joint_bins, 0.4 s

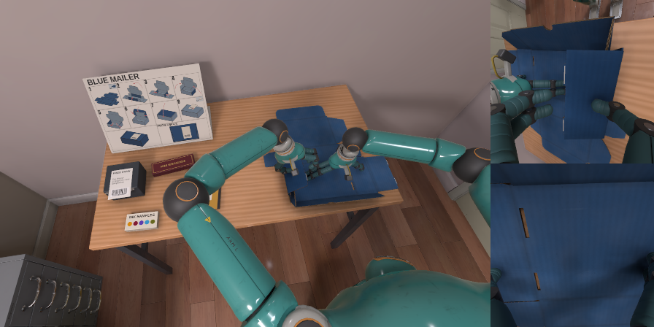R joints 90 38 -72 82 77 -82 -26, 539 -64 -3, 5 1 -100, 1 100 1, 126, tips 0 -102 125, 12 103 128, -12 103 128. L joints 107 61 -88 95 115 -58 -43, 523 85 113, -1 -42 -91, 3 91 -42, 52, tips 0 35 133, 12 -35 134, -12 -34 134. Torso joints 434. Base. Camera 103 294 880, 52 -3 -85, -14 -99 -5

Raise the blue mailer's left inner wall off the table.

127 128 128 127 128 128 128 255 128 128 128 128 128 128 128 128 128 129 118 126 125 127 132 135 104 128 128 128 128 128 128 128 128 128 129 128 128 128
